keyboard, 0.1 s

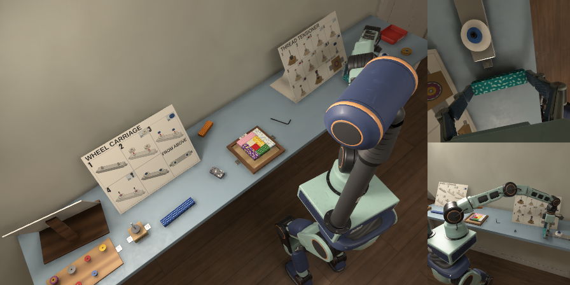R 616 1186 1243, 1 100 0, 62 0 -78, 126. Base. Camera 1217, -8 79 60, 99 10 0

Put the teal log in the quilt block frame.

> a8 r14 s7 q1 x6
